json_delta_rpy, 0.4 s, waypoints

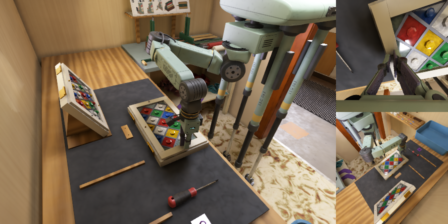R 573 177 68, 0 0 -100, -27 -96 0, 7. Base. Camera 887 592 622, -38 -69 -61, -89 46 3

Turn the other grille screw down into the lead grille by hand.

{"arm": {"position": {"x": 3.2, "y": 3.4, "z": 0.0}, "rotation": {"roll": 0.0, "pitch": 0.3, "yaw": -50.9}, "grip": 0.00}, "base": {"forward": -0.1, "left": 0.0, "turn_left": 0.0}}
